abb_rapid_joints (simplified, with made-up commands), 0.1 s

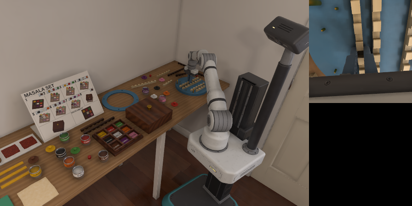R joints 121 60 55 0 65 52, -306 -617 902, 0 0 -100, -13 99 0, 11. Torso joints 509. Base. Camera 916 570 1859, -48 -66 -58, -82 57 5
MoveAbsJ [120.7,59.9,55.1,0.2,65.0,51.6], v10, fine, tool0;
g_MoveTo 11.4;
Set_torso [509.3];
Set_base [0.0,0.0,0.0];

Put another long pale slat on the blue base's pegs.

MoveAbsJ [120.7,60.4,55.1,0.2,64.5,51.6], v40, fine, tool0;
g_MoveTo 0.4;
Set_base [-0.2,0.0,0.0];
